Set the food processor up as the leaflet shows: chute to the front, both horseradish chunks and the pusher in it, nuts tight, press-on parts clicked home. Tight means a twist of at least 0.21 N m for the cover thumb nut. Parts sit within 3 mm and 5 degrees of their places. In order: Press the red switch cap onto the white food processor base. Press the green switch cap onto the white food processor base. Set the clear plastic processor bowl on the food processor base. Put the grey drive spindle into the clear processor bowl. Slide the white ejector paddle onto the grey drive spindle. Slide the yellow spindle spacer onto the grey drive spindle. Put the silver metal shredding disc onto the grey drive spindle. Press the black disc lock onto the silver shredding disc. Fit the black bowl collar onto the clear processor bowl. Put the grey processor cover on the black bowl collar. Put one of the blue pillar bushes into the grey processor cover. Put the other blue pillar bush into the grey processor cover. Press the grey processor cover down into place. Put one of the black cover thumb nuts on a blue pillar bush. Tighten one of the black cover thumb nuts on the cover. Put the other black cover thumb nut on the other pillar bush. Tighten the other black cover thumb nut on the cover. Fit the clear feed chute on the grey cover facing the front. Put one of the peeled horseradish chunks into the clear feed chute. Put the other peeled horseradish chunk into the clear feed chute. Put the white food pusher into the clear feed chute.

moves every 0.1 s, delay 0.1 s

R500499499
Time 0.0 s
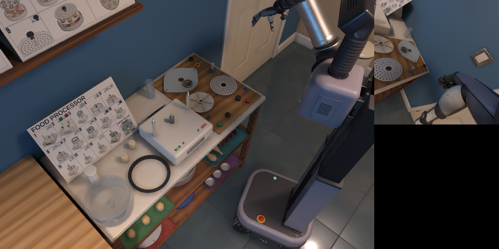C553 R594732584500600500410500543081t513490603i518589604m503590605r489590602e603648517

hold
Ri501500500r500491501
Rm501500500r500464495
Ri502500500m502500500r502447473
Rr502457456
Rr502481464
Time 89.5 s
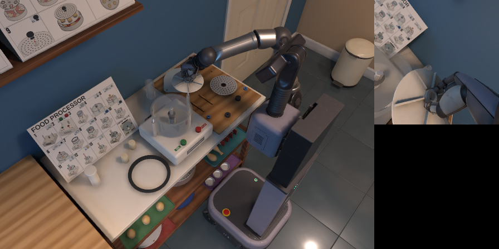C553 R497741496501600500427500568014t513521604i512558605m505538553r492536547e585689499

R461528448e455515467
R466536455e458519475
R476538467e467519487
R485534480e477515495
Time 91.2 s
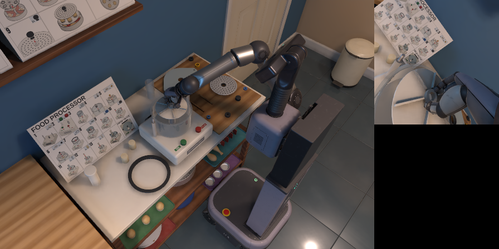C553 R482758477500600500419500559014t513521604i512558605m505538553r492536547e569696493

hold
R500500500500497500500
hold
Rt502519494
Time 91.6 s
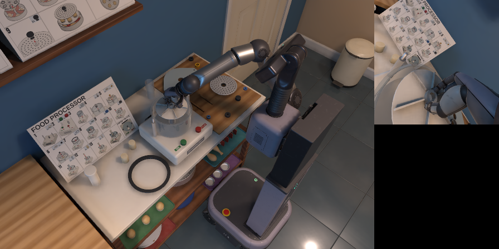C553 R482759477500600500416500555015t511520604i512557605m505538553r492537546e569696494

hold
hold
hold
R500501499499502500500
R499502499498505501500
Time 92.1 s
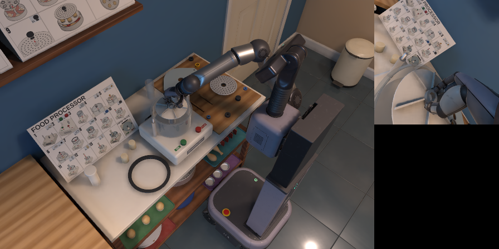C553 R482759477500600500416499555014t511520604i512557605m505538553r492537546e570696494

R499504499498506501500
R499505499498505501500
R500506499
R500506499
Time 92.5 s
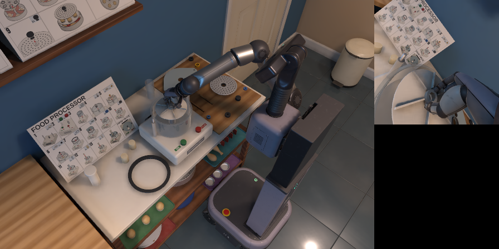C553 R481760477498600498419500559014t511520604i512557605m505538553r492537546e569697493

R500506499
R500506500
R500507500
R500507500
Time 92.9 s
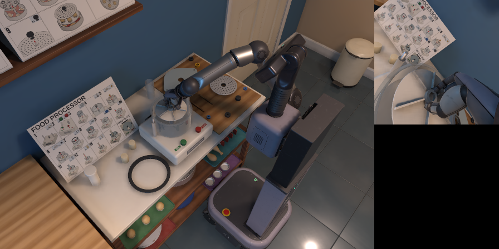C553 R481762477499600498420500560014t511520604i512557605m505538553r492537546e568697493

R500507499
R501507499
R501507500e498502502
R501507500e498502502
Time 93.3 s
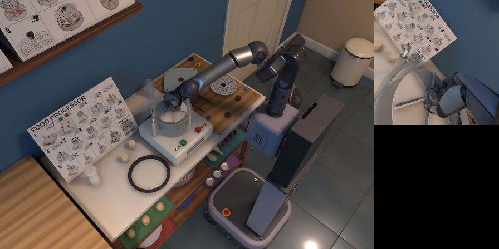C553 R481765477499600498420500560014t511520604i512557605m505538553r492537546e568697492

R500507500t503519495e497503502
R500507500
R500508499
R500508499
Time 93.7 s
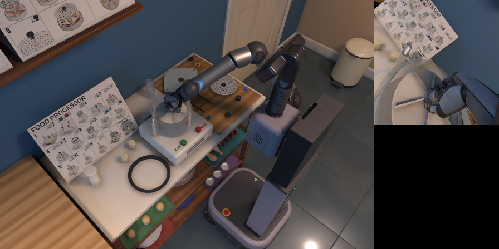C553 R481767477498600498420500559015t513520604i512557605m505538553r492537546e567698493

R500508499
R500507500
R500506500
hold
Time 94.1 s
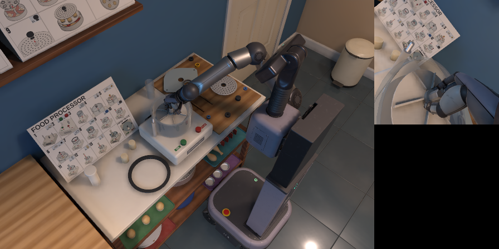C553 R481770477499600498420500560015t512520604i512557605m505538553r492537546e566699492

hold
hold
R500501499t501515496i503486496
Rt500505499i501495499
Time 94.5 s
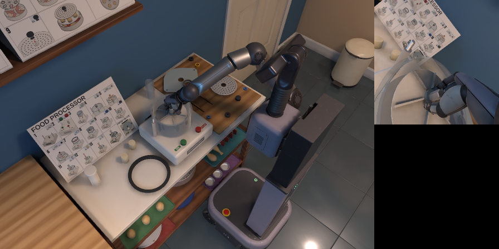C553 R481770477498600498420500560015t512520604i512557605m505538553r492537546e566699492

R500500499t500499500i500501500
Rt500498500i499502500
Rt500497500i500503500
R500498499t500496500i500504500
R500486499t500491500i500509500m500498503r500499504
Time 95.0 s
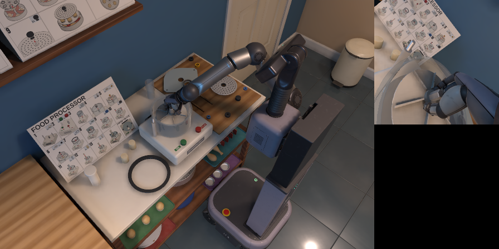C553 R481770477498600498420500559020t512516604i512561605m505538553r492537546e566698492

R501471501t500494500i500509500m500499504
R503456509500498500500i500505500m500500506r500499504
R506450520500497500500i500501500m500500505r500499504e520491521
R511460537500495500500m500500505r500499504e525493532
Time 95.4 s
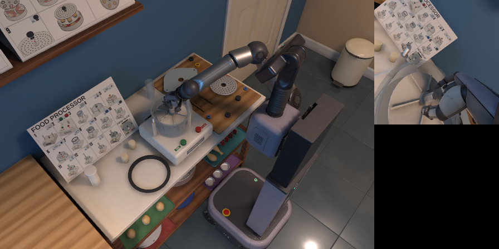C553 R482759479498600498419500558029t512511604i512568605m505537559r492535551e570696495

R516475553501495500500r500499504e528496540
R519492563501494500500m500500502
R520504567501494500500
R521512568500494500500t500501500
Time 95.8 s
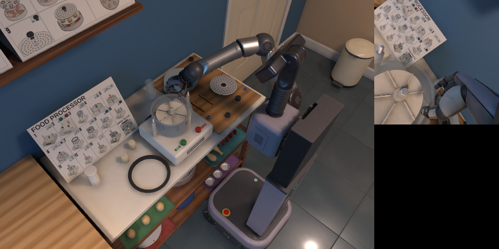C553 R486753494498600498416500554029t512510604i512568605m505536562r492534555e579695508

R521517568500494499500e527513544
R521521567500494499500e526517543
R520523567501494500500e525520541
R520525566501494500500e524523538
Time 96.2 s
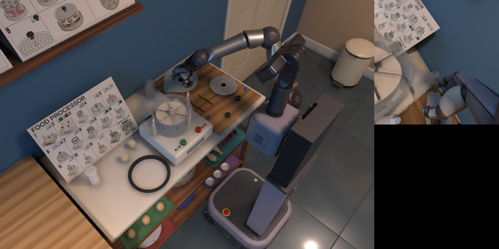C553 R492759516499600498412500548029t512511604i512568605m505536562r492534555e587700522

R520526565501494500500e523525536
R520527565501494500500e522527534
R519527564501494500500e521529531
R519529564501495500500e519531529
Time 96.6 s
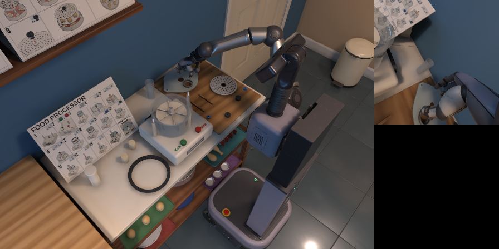C553 R499768540499600499409500541029t512511604i512568605m505536562r492534555e594708533

R519529564500495500500
R519530564500494500500
R520531563501494500500
R520532563501494500500
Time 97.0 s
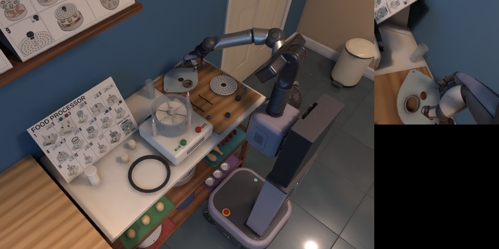C553 R503776558499600498407500536029t512511604i512568605m505536562r492534555e599719541

R519532562501494500500
R519533562501494500500
R518534561501494500500
R518535559501494500500
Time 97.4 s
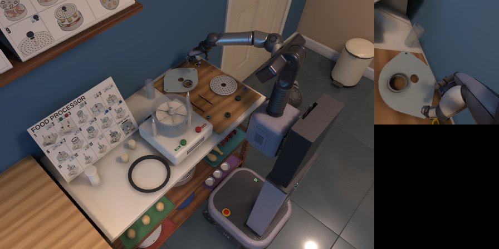C553 R509786578499600499405500530029t512511604i512568605m505536562r492534555e600731547

R517536554501495500500
R514533543501496500500
R510527530502497500500
R506517517
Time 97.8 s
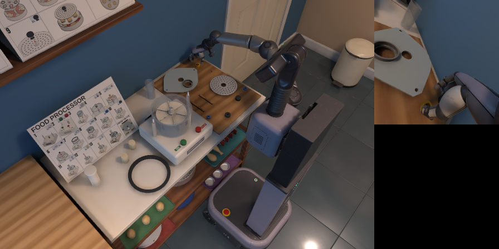C553 R514798595500600499403500525029t512511604i512568605m505536562r492534555e595742548

R503509507501499500500
hold
hold
hold
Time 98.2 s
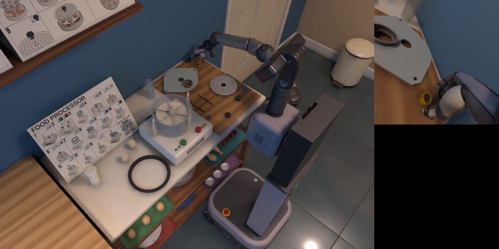C553 R515801598500600500403500524029t512511604i512568605m505536562r492534555e594745548

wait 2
R500498499
hold
Rt500498501i501503501m500500504
Rt500491501i503510501m499503519
R500499499t500484500i504516500m499521536
Rt500482498i505514498m500541536
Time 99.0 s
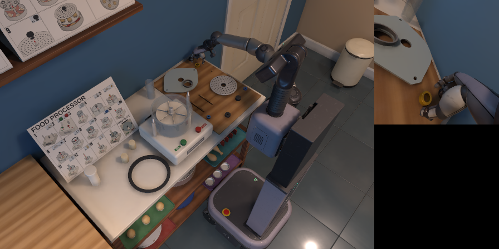C553 R515801598500600500403500524044t512502605i515579607m504540583r492534555e594745548

Ri505511498m501548523
Rm501531506
Rm501517500
hold
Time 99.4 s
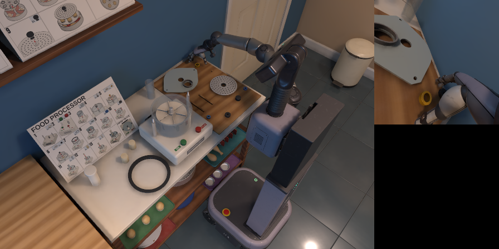C553 R515801598500600500403500524081t512490603i520588605m505588605r492534555e594745548

hold
R500500499t500511501i500492500m500490500
R500502499t500516501i500488500m500488500
R499504499t500514501i500488500m500488500
R499505499500499500500t500511500i500489500m500488500
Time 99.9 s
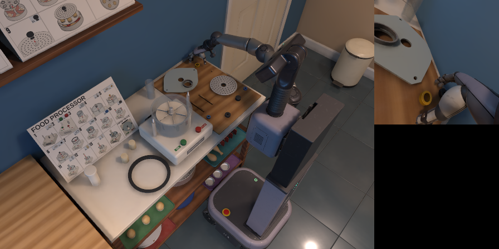C553 R515802598500600500403500524060t512504605i520576605m505578605r492534555e594745548

R499506499t500503500i500498500m500498500
R500506499t501509499i500495500m500496499r500500499
R500506499t500503500i500496500m500495500r500499500
R500506499t500506500m500495500r500500499
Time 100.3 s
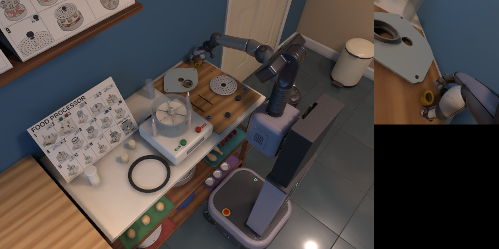C553 R515804598500600500403500523048t513511604i520571605m505572605r492534555e594746548

R500506499t500499500m500498500r500500501
R500506499m500499500
R500505499
hold
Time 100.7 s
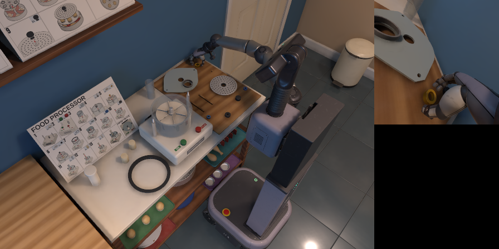C553 R515806598500600500403500523044t513511604i519568605m505568605r492534556e593747548

R500502499
R500502499
R500502499
R500503499
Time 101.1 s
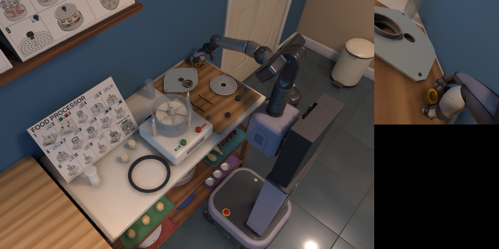C553 R514807598500600500403500523044t513511604i519568605m505568605r492534556e593748548

R500499499i501500500
hold
hold
Rm500500501
hold
